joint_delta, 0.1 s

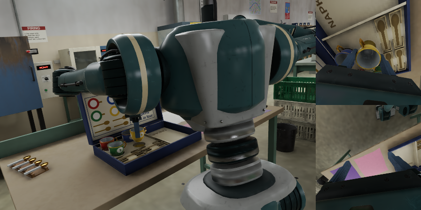R joints 150 87 -125 125 -73 108 -140, 305 -371 308, 0 0 -100, 0 100 0, 110. L joints 85 23 -101 88 -94 77 -43, 478 71 92, 0 0 -100, -94 34 0, 63. Torso joints 420. Base. Camera -451 379 449, 88 -40 -24, -43 -90 -10

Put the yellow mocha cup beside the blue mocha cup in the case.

L492498496495493492499492 B500500500
